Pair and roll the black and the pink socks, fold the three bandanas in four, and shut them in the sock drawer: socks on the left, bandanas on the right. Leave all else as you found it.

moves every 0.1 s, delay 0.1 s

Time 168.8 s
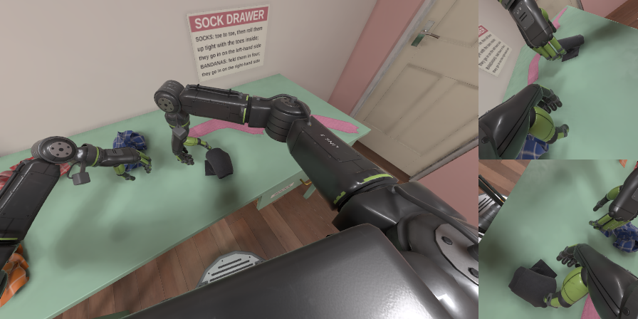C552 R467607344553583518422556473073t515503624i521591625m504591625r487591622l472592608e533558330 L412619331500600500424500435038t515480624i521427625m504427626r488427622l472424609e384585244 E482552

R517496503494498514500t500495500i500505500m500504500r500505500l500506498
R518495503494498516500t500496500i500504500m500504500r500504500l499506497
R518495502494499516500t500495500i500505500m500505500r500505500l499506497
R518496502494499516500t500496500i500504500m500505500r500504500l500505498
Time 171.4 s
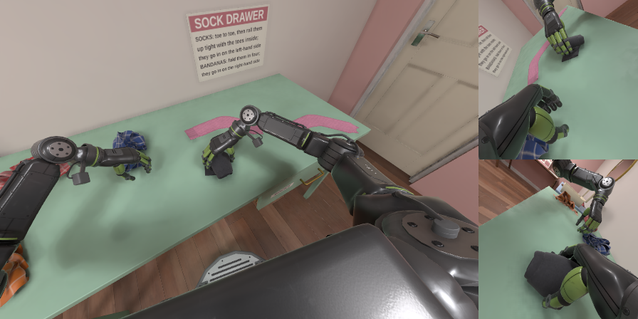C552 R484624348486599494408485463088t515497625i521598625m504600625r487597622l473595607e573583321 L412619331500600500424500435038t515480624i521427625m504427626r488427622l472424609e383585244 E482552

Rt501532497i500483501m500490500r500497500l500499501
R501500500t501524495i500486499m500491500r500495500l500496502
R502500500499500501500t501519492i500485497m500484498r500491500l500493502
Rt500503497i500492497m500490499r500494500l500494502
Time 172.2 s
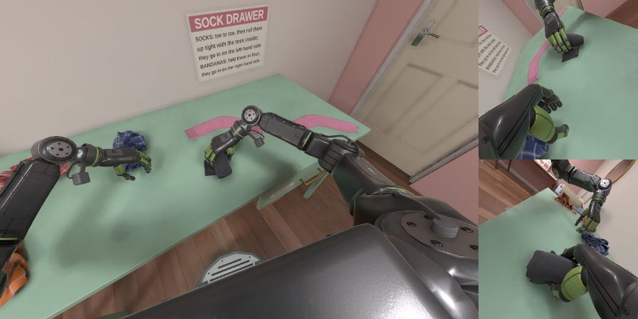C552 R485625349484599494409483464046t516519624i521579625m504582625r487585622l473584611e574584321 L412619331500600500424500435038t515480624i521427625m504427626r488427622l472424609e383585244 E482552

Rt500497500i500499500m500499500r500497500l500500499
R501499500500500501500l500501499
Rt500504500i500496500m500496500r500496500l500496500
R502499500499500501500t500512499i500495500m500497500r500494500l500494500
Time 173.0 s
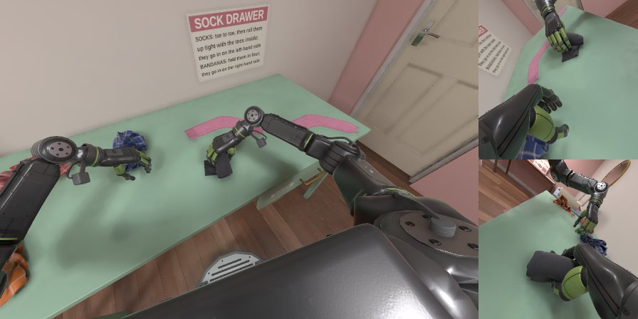C552 R485625349480598492409479464018t517538620i521568624m504574624r487576622l473578609e575585320 L412619331500600500424500435038t515480624i521427625m504427626r488427622l472424609e383585244 E482552

R501499500500500502500t500504500m500494500r500492500l500492500
R501499499500500502500t499499502i499495500r500493500l500493500
R502499499499500502500t499498502r500494500l500494500
R502499500499500503500t500497502i500497500m500499501
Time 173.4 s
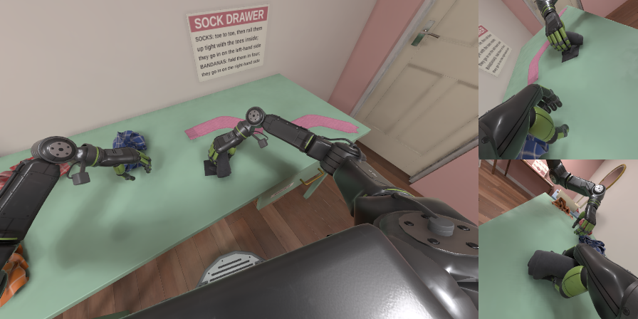C552 R485625349478597491410476464011t516540620i521565624m504567624r487567622l472569609e575586319 L412619331500600500424500435038t515480624i521427625m504427626r488427622l472424609e383585244 E482552

Rt500498501i500498500m500499501r500497500l500497500
R501499500499500501500t500497501i501500500r500499500l500499500
R501499499499500501500t500494502i500502501m500500501r500502500l500502500
Rt499492502i500503501m500501501r500504500l500504500
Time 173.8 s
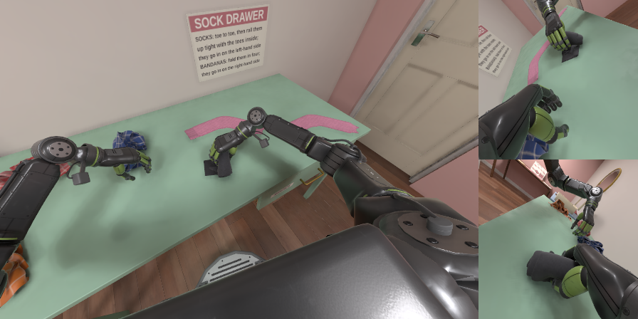C552 R486625350475596490411473464016t516535623i521564625m504566625r487563622l472565609e575586319 L412619331500600500424500435038t515480624i521427625m504427626r488427622l472424609e383585244 E482552

Rt499493501
Rt500494501
Rt500498500
hold
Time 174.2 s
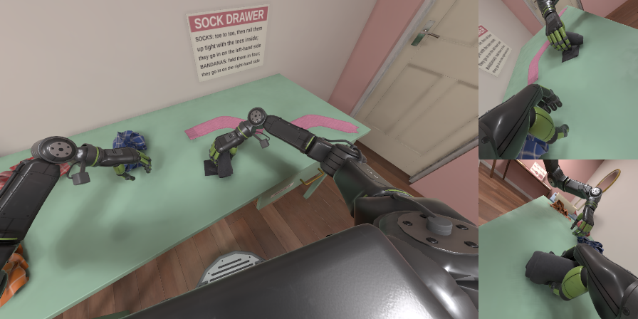C552 R486625350475596490411472465026t515526625i521567626m504567626r487567622l472569609e575586319 L412619331500600500424500435038t515480624i521427625m504427626r488427622l472424609e383585244 E482552

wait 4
R499498499501500498500
R498497498503500495500
R497497498504500491500
R496497497505500487500
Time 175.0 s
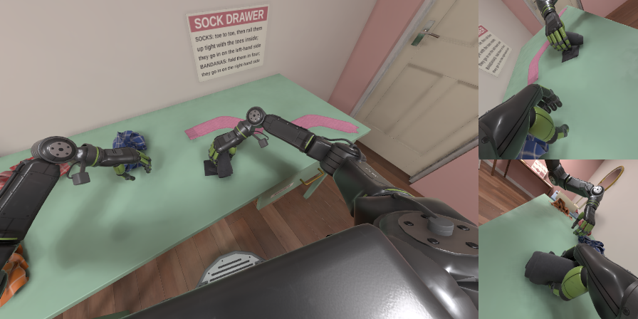C552 R485625349478597491410476464026t515526624i521567626m504567626r487567622l472569609e575585319 L412619331500600500424500435038t515480624i521427625m504427626r488427622l472424609e383585244 E482552

R495496496506500485500
R496496497506500485500
R496496497506500486500
R496497497506500486500
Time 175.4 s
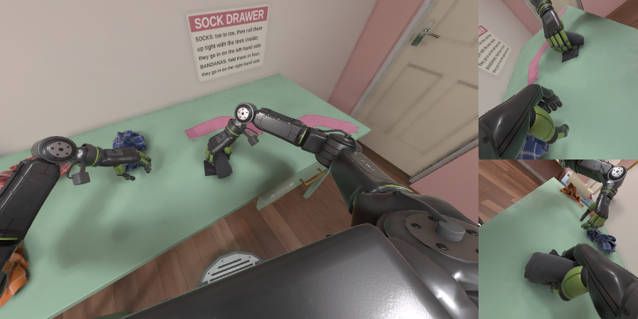C552 R484624349499600499407499463026t515526624i521567626m504567626r487567622l472569609e570580324 L412619331500600500424500435038t515480624i521427625m504427626r488427622l472424609e383585244 E482552

R495497497506500486500
R495497498506500486500
R495497497506500485500e477484508
R495497496506500485500
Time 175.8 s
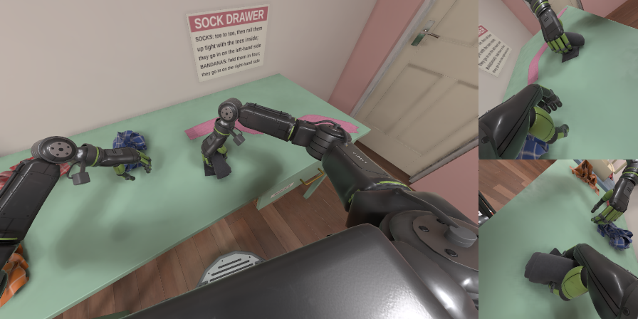C552 R483623348521598508409522464026t515526624i521567626m504567626r487567622l472569609e562575327 L412619331500600500424500435038t515480624i521427625m504427626r488427622l472424609e383585244 E482552

R494497497506500486500
R494498497506501486500
R494498496506501485500
R494498496506500486500
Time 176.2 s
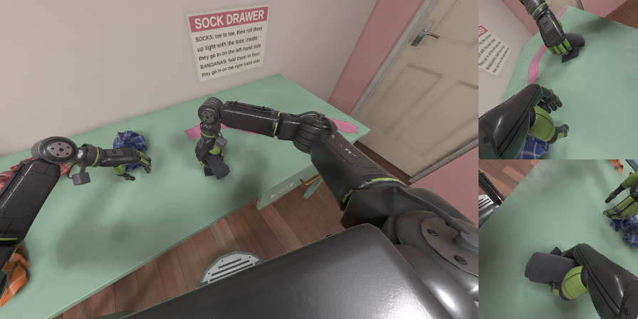C552 R481622348539591515415542467026t515526624i521567626m504567626r487567622l472569609e551569330 L412620331500600500424500435038t515480624i521427625m504427626r488427622l472424609e383585244 E482552

R494498496506500486500
R494498497506501486500
R494498497506501486500
R494499497506501485500
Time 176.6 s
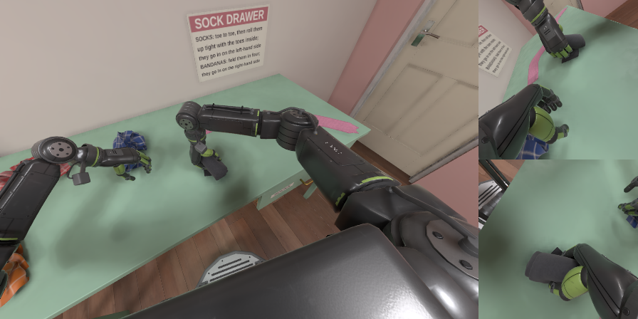C552 R478621347561576523429565473026t515526624i521567626m504567626r487567622l472569609e538566329 L412620331500600500424500435038t515480624i521427625m504427626r488427622l472424609e384585244 E482552

R494499496506501485500
R495498496505500486500
R497498497504500490500
R498499498503500494500
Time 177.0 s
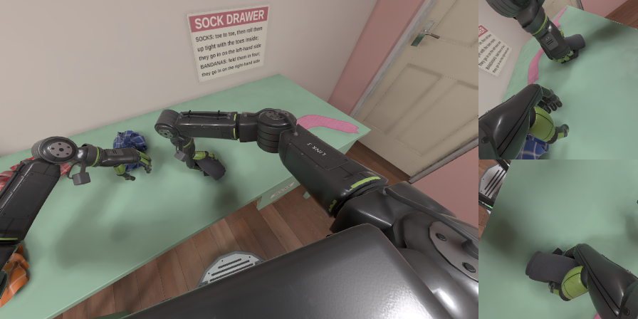C552 R476620346576559527445581480026t515526624i521567626m504567626r487567622l472569609e524563326 L412620331500600500424500435038t515480624i521427625m504427626r488427622l472424609e384585244 E482552

R500499499502500497500
hold
hold
hold
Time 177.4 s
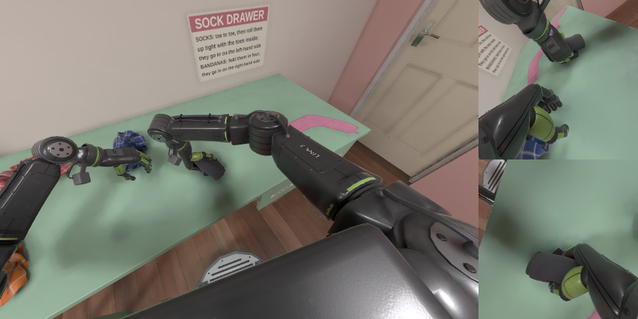C552 R476620345580553529450585483026t515526624i521567626m504567626r487567622l472569609e520563324 L412620331500600500424500435038t515480624i521427625m504427626r488427622l472424609e384585244 E482552

hold
R498500498500502499500
R495500496500504498500
R492500493501506496500
R490500493501507495500t500498500i500503500m500503500r500503499l500503500
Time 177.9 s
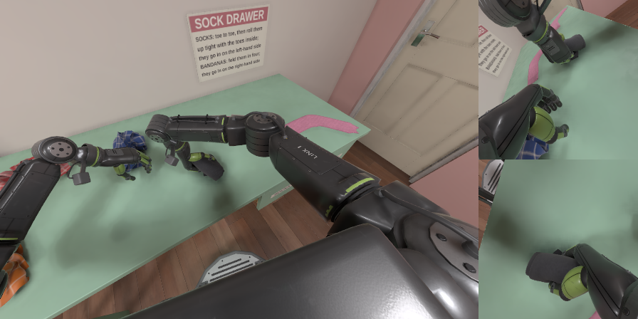C552 R475620345581552527450585484026t515526624i521567626m504567626r487567622l472569609e518563323 L412620331500600500424500435038t515480624i521427625m504427626r488427622l472424609e384585244 E482552

R493499495501505496500
R498498497t500495500i500505500m500505500r500505500l500505500
R500497498
R501496499t500495500i500504500m500505500r500505500l500505500
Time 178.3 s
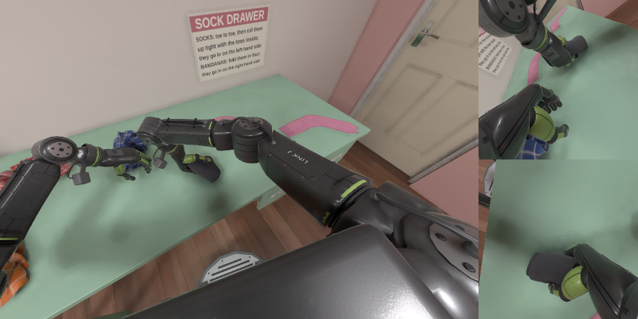C552 R471620343586547521455588489032t515524624i521571626m504570626r487570621l472572609e511563319 L412620331500600500424500435038t515480624i521427625m504427626r488427622l472424609e384585245 E482552

hold
R500497499t500495500i500504500m500505500r500505500l500505500
R497496498500500501500t500497500
R494495496500499502500t500496500i500503500m500503500r500504500l500504500
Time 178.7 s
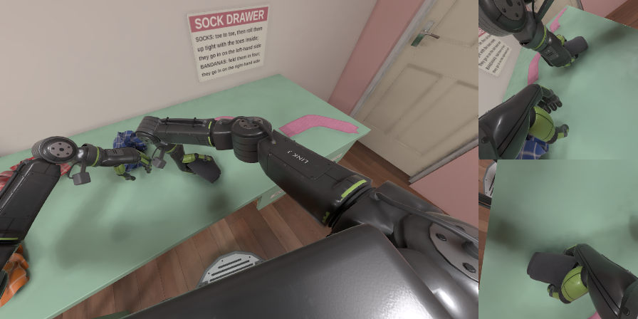C552 R471619342586547521455588489041t515519624i521575626m504575626r487575621l472577610e510563318 L412620331500600500424500435038t515480624i521427625m504427626r488427622l472424609e384585244 E482552

R490496494499498503500
R487496493499498503500t500497500i500503500m500503500r500503500l501503500
R486495493499499503500
R487493493499499504500t500497500i500503500m500503500r500502500l500502500
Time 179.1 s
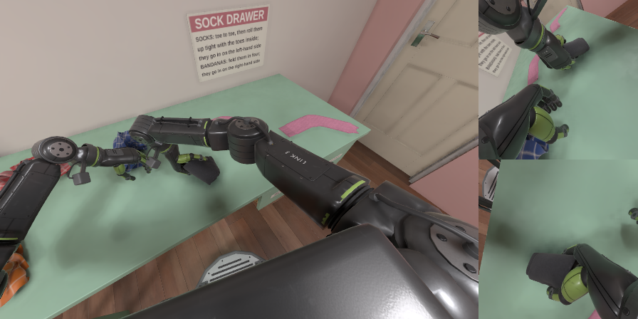C552 R466618341584550522452587487048t515515624i521578626m504578626r487579621l472581610e508562317 L412620331500600500424500435038t515480624i521427625m504427626r488427622l472424609e384585244 E482552

R491490495498499509500
R494487497497500513500r500502500l500502500e515491513
R497484500496502515500e520489516
R498482499496502515500t501498500i500501500m500501500e522488516
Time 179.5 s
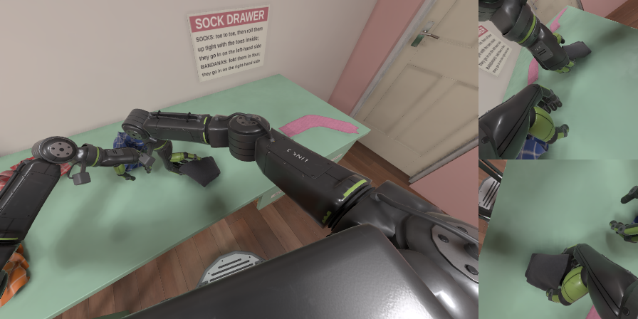C552 R461615339577561521442580484054t514513624i521581626m504581626r487582622l472584610e510560319 L413620331500600500424500435038t515480624i521427625m504427626r488427622l472424609e384585245 E482552

R499482499496502515500e524489515
R499482499496501515500i500501500m500502500r500501500l500501500e524492513
R500486500496501512500e518496509
R500491500498501507500e510499504
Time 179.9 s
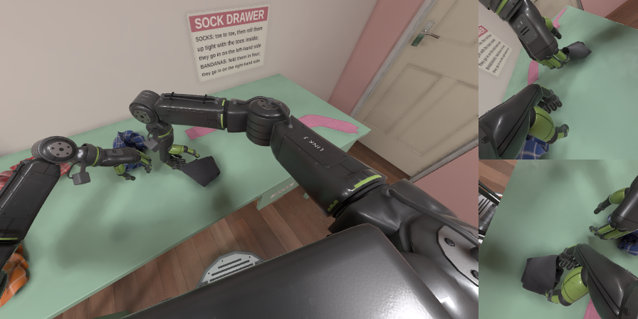C552 R459608338561578516425563481056t515511624i521582626m504582626r487583622l472585610e520555325 L412619331500600500424500435038t515480624i521427625m504427626r488427622l472424609e384585244 E482552

R501495499499501503500e502498502
Re500500500
hold
R501499500
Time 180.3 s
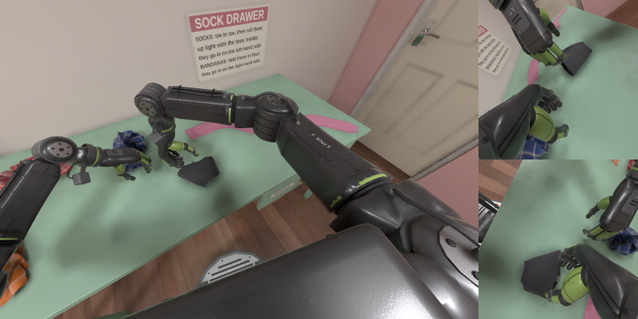C552 R458606338556582514421557480057t515511624i521582626m504583626r487583622l472586610e523554327 L412620331500600500424500435038t515480624i521427625m504427626r488427622l472424609e384585244 E482552

hold
hold
hold
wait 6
R502499498499498502500t500499500i500502500r501501500l500501500
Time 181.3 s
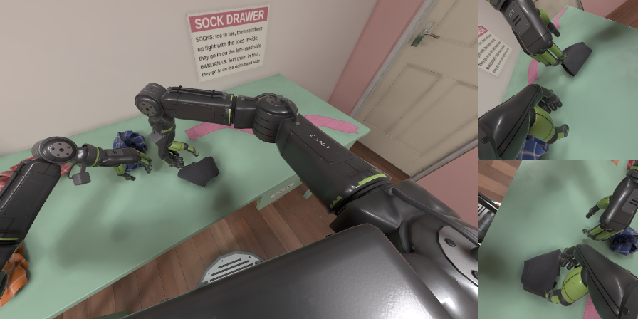C552 R458606338556582513421558480057t515511624i521582626m504583626r487583622l472586610e523555327 L412620331500600500424500435038t515480624i521427625m504427626r488427622l472424609e384585244 E482552

R503499496498496504500t500496500i500504500m500503500r501504500l500502500
R505499495497493507500r500504500
R506499493496490509500t500495500i500505500m500505500r500505500l500504499
R507499492496489510500t500496500
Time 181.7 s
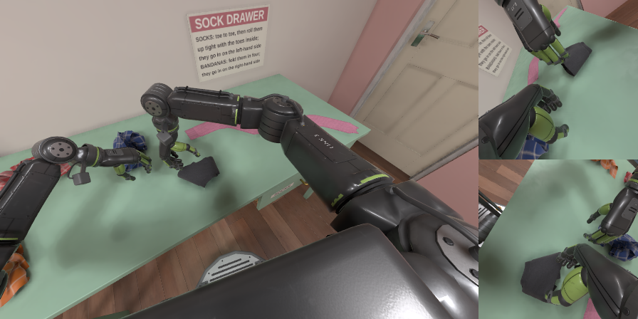C552 R459606337548586515418550472063t515508624i521586626m504586626r488587622l472588609e527556328 L412620331500600500424500435038t515480624i521427625m504427626r488427622l472424609e384585244 E482552

R507499492495489510500t500495500i500505500m500506500r500505500l500505498
R506500493495488509500t500496500
R506500493495488509500t500495500i500505500m500505500r500505500l500504498
R506500493495489510500t500496500l500503499
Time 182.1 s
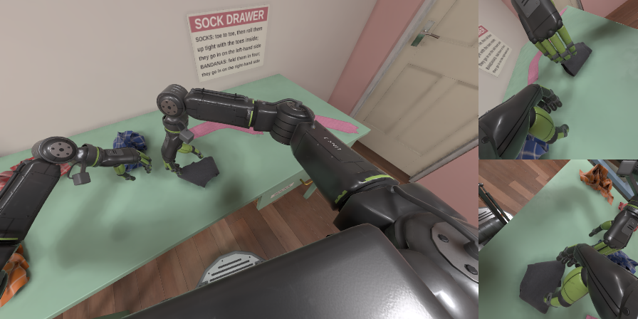C552 R460606334534593516418538456073t515503624i521591626m504591626r488591622l472592608e535561330 L412620331500600500424500435038t515480624i521427625m504427626r488427622l472424609e384585244 E482552

R506501494495489510500t500496500i500504500m500504500r500504500l500504499
R505503494495489508500
R504505495495488507500m500501499
R503508496495487506500
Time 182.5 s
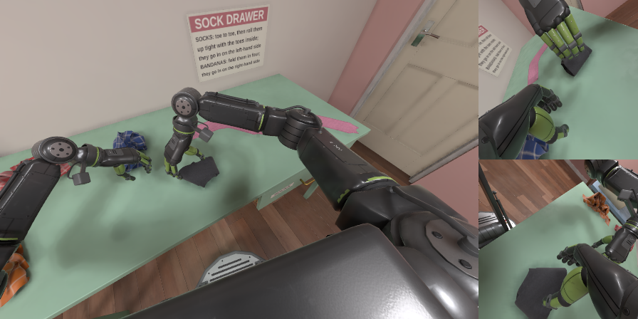C552 R461608332518597514423523440082t515498624i521595626m504595626r487596622l472597606e541566330 L412620331500600500424500435038t515480624i521427625m504427626r488427622l472424609e384585244 E482552

R501512497495487506500
R501515498496488505500e498510497
R501518498497490503500e497508497
R501523499498494502500
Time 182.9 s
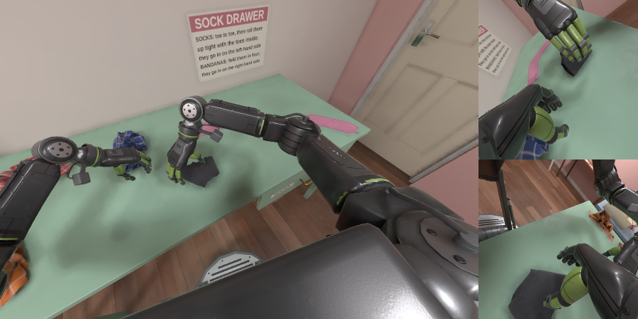C552 R461613330508599509435512425083t515498624i521596626m504595625r487596622l472596606e542571329 L412620331500600500424500435038t515480624i521427625m504427626r488427622l472424609e384585244 E482552

R501527499
R502523499
R501514499
R501506499
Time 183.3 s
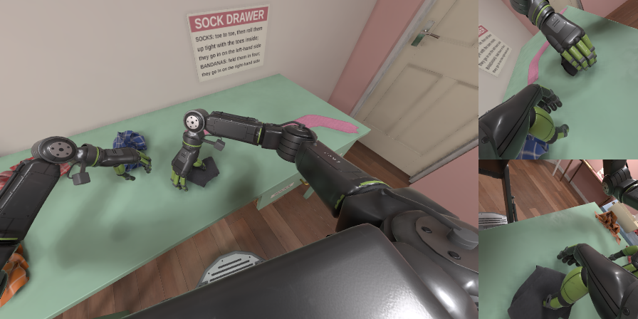C552 R461624330506600508439509422083t515498624i521596626m504595625r487596622l472596606e542576327 L412620331500600500424500435038t515480624i521427625m504427626r488427622l472424609e384585244 E482552

hold
Rt500501500
hold
Rm500499500r500497500l500498501
Rt500506501i500499500m500498500r500494500l500496502
R501499500t500505500i500497499m500496500r500496500l500497501
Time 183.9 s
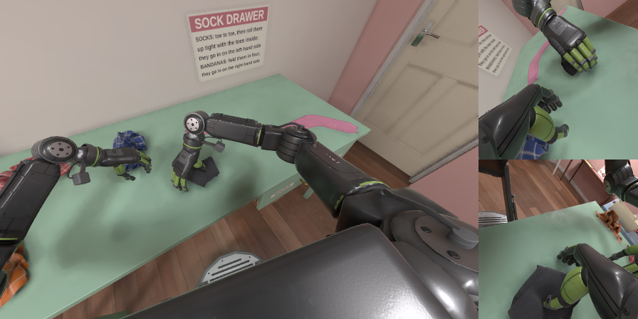C552 R461625330506600508439510422083t515497624i521596626m504595625r487596622l472596607e542576326 L412620331500600500424500435038t515480624i521427625m504427626r488427622l472424609e384585244 E482552

R501499500500500500500
Rt500504500i500496500m500495501r500498500l500498501
R501500500501500499500t500504500m500498500r500495500l500496501
Rt500513501i500493501m500496500r500494500l500495501
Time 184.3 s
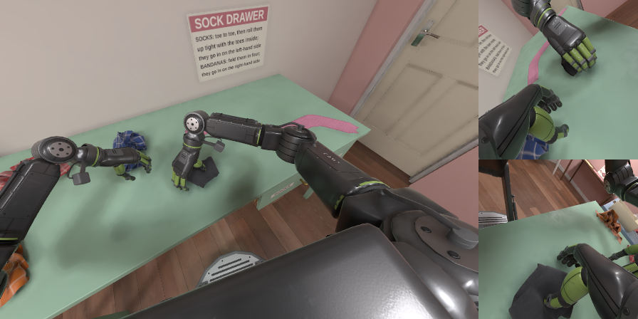C552 R461625330506599508439510422076t515501624i521592625m504591625r488591622l472593608e541576326 L412620331500600500424500435038t515480624i521427625m504427626r488427622l472424609e384585244 E482552

Rt500506500i500495500m500496500r500497500l500497501
R502499500500500500500t500505500m500495500r500496500l500497500
R502499500501500500500t500503499i500497499m500496500
Rt500505500i500498500m500499500r500495500l500495500
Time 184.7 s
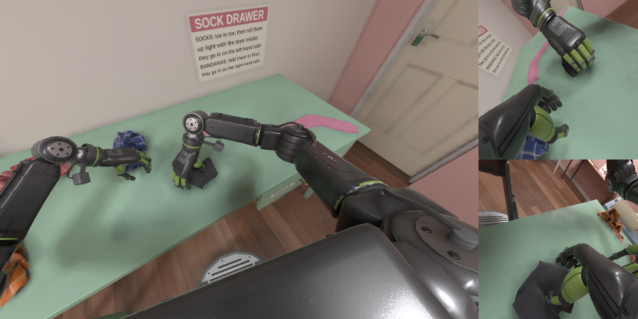C552 R461625331507599509439512422064t515507624i521586626m504586625r488586622l472588609e541576327 L412620331500600500424500435038t515480624i521427625m504427626r488427622l472424609e384585244 E482552

Rt501516499i500492500m500496500r500495500l500496500
R501500500500501499500t500505500i500495500m500495500r500495500l500495500
R502500500501501499500t500504500i500495500
Rt500502500i500495500m500495500r500495500l500496500
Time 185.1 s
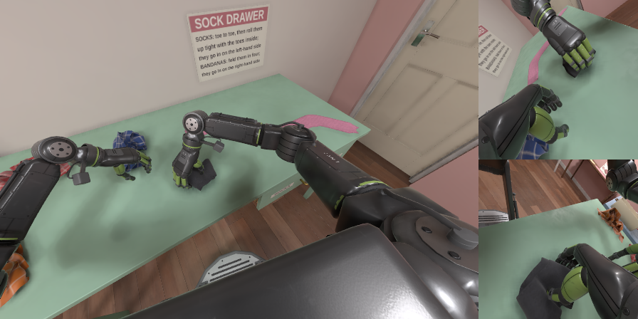C552 R461625331508599510438513422049t515517624i521580625m504582625r488580622l472582609e541576327 L412620331500600500424500435038t515480624i521427625m504427626r488427622l472424609e384585244 E482552

R501499500501500500500m500495500l500497500
R501500500501500499500t501508500i500496500m500498500r500495500l500496500
R501500499501500499500t501521496i500490498m500495499r500495500l500496500
R501500499501500499500t503533490i499483496m500491498l500495500
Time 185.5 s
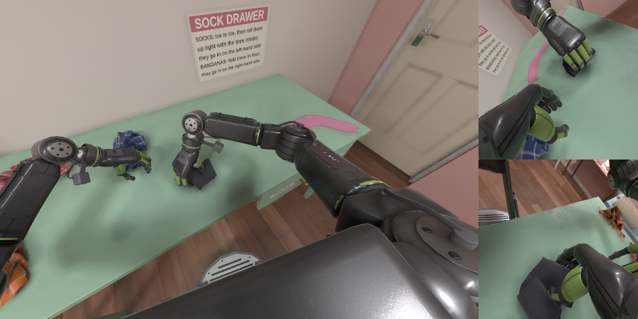C552 R462625331509599512438515423043t515518624i521575625m504576625r488575622l472577609e541575327 L412620331500600500424500435038t515480624i521427625m504427626r488427622l472424609e384585244 E482552

R501500499502500499500t503531490i499483496m500489498r500495500l500495500
Rt502522492i499486497m500490498r500494500l500494500
R501499499501500499500t501517494i500486497m501492499r500493500l500494500
R501499499501500499500t502518492i500485496m501493498r500494500l500494500
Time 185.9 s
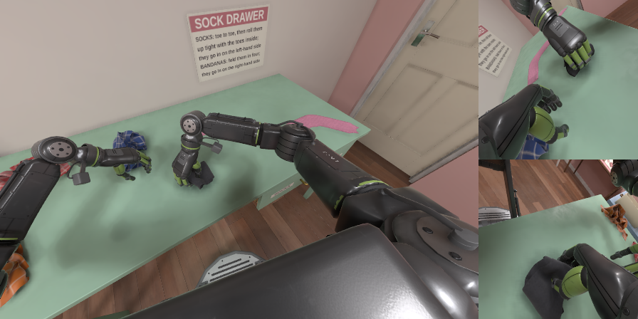C552 R462626331511598514438517423013t517539620i520566624m504567624r488570622l472571609e540575327 L412620331500600500424500435038t515480624i521427625m504427626r488427622l472424609e384585244 E482552

R501500499502500499500t502520491i500484495m501492498r500495500l500495500
R501500499502500499500t502522491i500484495m500492498r500495500l500496500
hold
Ri499484495l501498500
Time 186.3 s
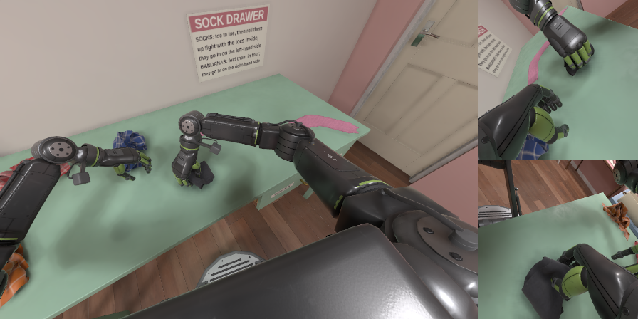C552 R462626331513598516439520424012t517538621i521564624m504564624r487564622l472564609e540574327 L412620331500600500424500435038t515480624i521427625m504427626r488427622l472424609e384585244 E482552

Rt501521491i499484495m500492498r500496499l501498500
Rt501519492i499485496m500493498l500498500
Rt500516494i500486497l500498500
Rt500514495i500488497m500495499
R502499500t500516494i499487496m501494498r500497500l500499500
R503495501499501501500t502525489i499482494m501491497r500496500l500499500
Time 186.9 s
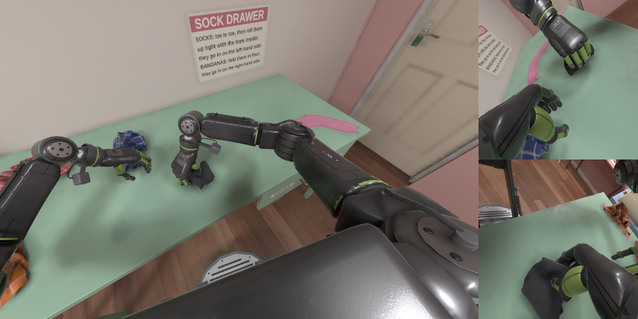C552 R462626331513598516439520424012t517536623i521563625m504563625r487561622l472561609e540574327 L412620331500600500424500435038t515480624i521427625m504427626r488427622l472424609e384585245 E482552

R504490502497502502500t502527488i499481493l500499500
R506482504495504504500l500499500
R508475506493505506500t502527487m500491497l500499500
R512474509494507506500i499481493r501497499l500499500
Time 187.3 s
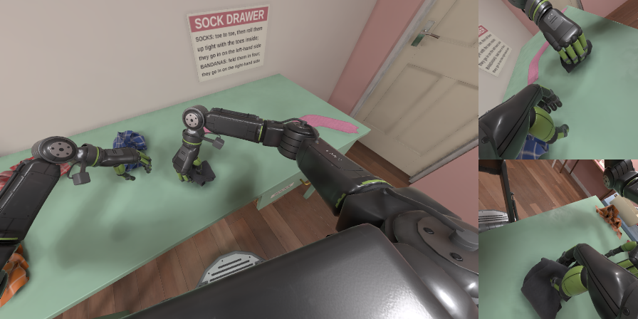C552 R463620332509599510435513425011t517537623i521563625m504562625r487560623l472560609e542574328 L412620331500600500424500435038t515480624i521427625m504427626r488427622l472424609e384585244 E482552

R515477512496508505500t501526488l500499500
R516479513497508504500t501525489l500499500e520492504
R517481514497508503500t501524490i499482494r500496499
R519485516496508504500t501523490m501492497
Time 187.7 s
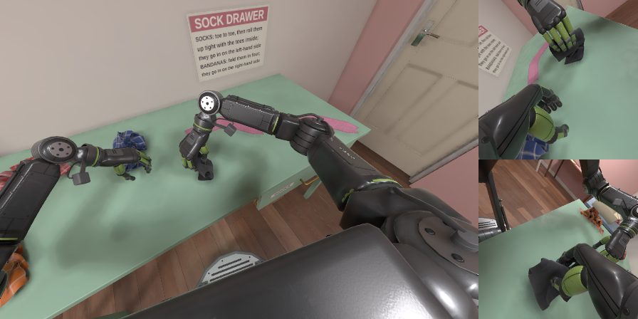C552 R469610337503600503426504433011t517537623i521563626m504562625r488559623l472559609e551572329 L412619331500600500424500435038t515480624i521427625m504427626r488427622l472424609e383585244 E482552

R521490517496508504500t501522491i500483494l500499500
R523495517496507504500
R522497516497506504500t501521492i500484495
R518499513498504504500t501520492i499485495
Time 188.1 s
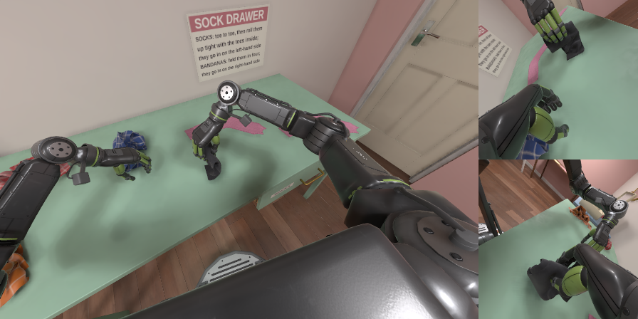C552 R477607345496600497419496442011t516537623i522563626m505562625r487559623l472558609e561571329 L412619331500600500424500435038t515480624i521427625m504427626r488427622l472424609e383585244 E482552

R512499508498503502500t501519493m500493497
R506499504
R502499501500500500500t501518493i499486495
Rt501518494
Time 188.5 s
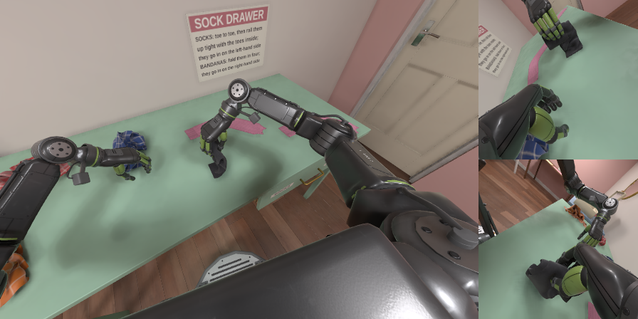C552 R481607348494600495417492445011t516536623i521563626m504562625r487558623l472558609e565572328 L412619331500600500424500435038t515480624i521427625m504427626r488427622l472424609e383585244 E482552

Rt501517494i499487496
Rt501518494
R502501499501500499500
R503504500502501497500t501517494m500494498
R504508501504502495500r500497499l500499500
R505511501506502493500t501516494
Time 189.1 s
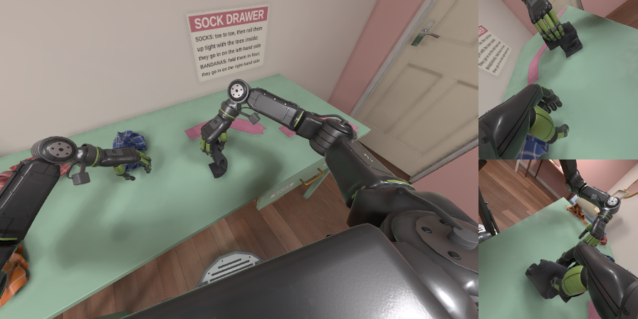C552 R482608348496600497417495445012t516536624i521563626m504562625r487558623l472557609e565572328 L412619331500600500424500435038t515480624i521427625m504427626r488427622l472424609e383585244 E482552

R505512501506502492500t501515495i500488496
R505513502506502491500
R504513501507502490500t500514495r501497499
R503513500507502489500i499489497m500495498
